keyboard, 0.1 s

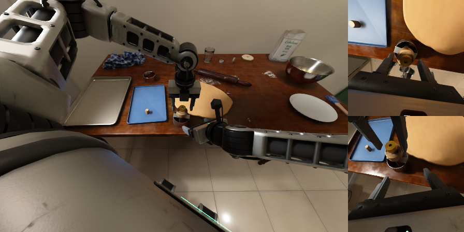R 89 391 264, -28 69 67, 92 0 38, 90. L 36 364 334, 0 100 -1, 100 0 -2, 64. Head 30 52. Camera 1223, 0 78 62, 100 0 0

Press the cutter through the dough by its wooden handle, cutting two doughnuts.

R> d20 r10 s7 k2 e1 L> f2
